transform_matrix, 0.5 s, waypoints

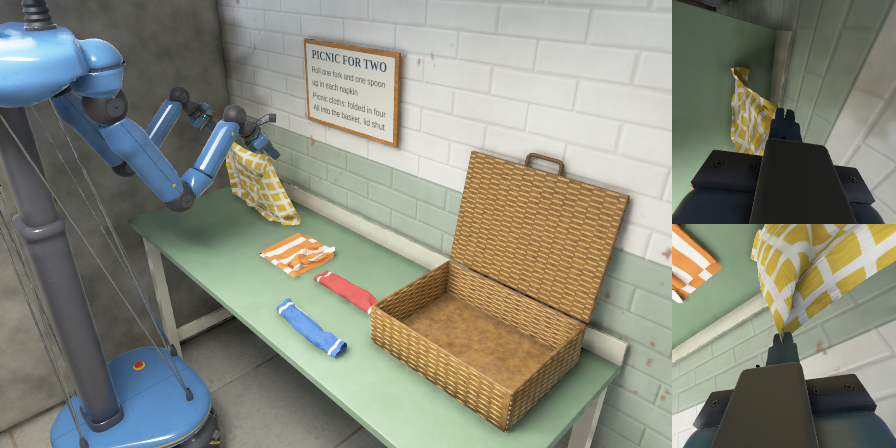R 632 -172 1126, 65 0 -76, 26 94 22, 2. L 633 207 1126, 65 0 -76, 76 -4 65, 2. Base. Camera -380 -1633 1772, 59 66 -47, 74 -67 -3
right matrix: -0.717 0.262 0.646 0.632 0.344 0.939 0.000 -0.172 -0.607 0.222 -0.763 1.126; gripper: 0.002
left matrix: 0.028 0.762 0.647 0.633 0.999 -0.036 -0.001 0.207 0.022 0.647 -0.762 1.126; gripper: 0.002
base: 0.000 0.000 0.000

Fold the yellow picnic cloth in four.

right matrix: -0.720 0.263 0.642 0.573 0.344 0.939 0.001 -0.173 -0.603 0.222 -0.767 1.086; gripper: 0.003
left matrix: 0.028 0.766 0.642 0.574 0.999 -0.036 -0.001 0.207 0.022 0.642 -0.767 1.086; gripper: 0.003
